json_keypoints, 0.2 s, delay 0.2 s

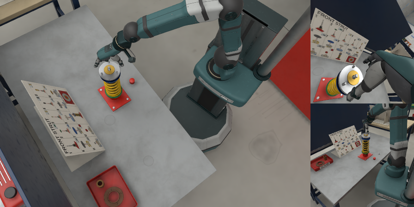R 446 -375 329, 0 0 -100, 70 -72 0, 71, tips 15 -12 123, 16 104 124, 6 44 74. Base. Camera 825 138 1372, -33 -21 -92, -64 77 6
{"arm": {"points": [446.1, -375.3, 449.0, 414.7, -342.4, 328.9, 478.0, -407.9, 329.0], "thumb": [14.9, -12.1, 122.7], "index": [15.9, 104.3, 124.2], "middle": [6.2, 43.7, 74.3]}, "base": [0.0, 0.0, 0.000]}

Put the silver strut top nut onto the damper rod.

{"arm": {"points": [436.1, -376.6, 469.3, 410.6, -351.0, 349.4, 459.9, -402.8, 349.2], "thumb": [14.9, 4.9, 122.7], "index": [14.8, 91.3, 125.2], "middle": [6.4, 43.2, 75.0]}, "base": [-0.1, 0.0, 0.000]}
